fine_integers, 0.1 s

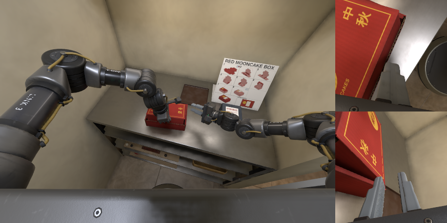R 582 -150 988, 63 73 -27, 42 -3 91, 22. L 498 -5 1000, 14 -28 -95, -99 -4 -13, 0. Base. Head 0 54. Camera 123 1 1591, 58 0 -81, 0 -100 0
58178,-15016,98795,11781,20225,17457,2181,49758,-497,99976,21445,-21000,4552,0,0,0,0,-8,9504

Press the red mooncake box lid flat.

58201,-15067,98811,11787,20220,17458,2181,53780,944,100524,21424,-20992,4457,0,-1,0,3,18,9487
